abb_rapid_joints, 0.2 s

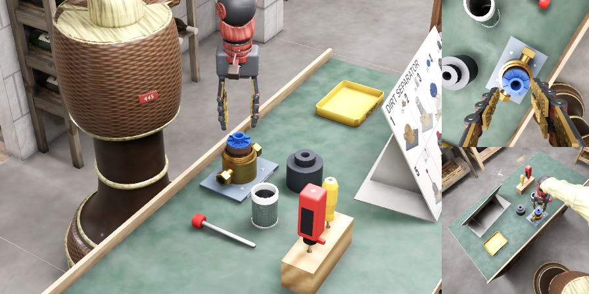R joints -1 26 26 76 0 52 -143, 691 7 173, 1 -1 -100, -58 -81 0, 52. Torso joints 248. Camera 1897 -739 1102, -71 41 -58, 52 85 -3
MoveAbsJ [-0.7,25.5,25.8,75.5,-0.4,52.4,-143.4], vmax, fine, tool0;
g_MoveTo 52.5;
Set_torso [248.3];

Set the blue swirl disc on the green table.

MoveAbsJ [-0.5,26.5,26.3,75.3,-0.4,51.2,-143.5], vmax, fine, tool0;
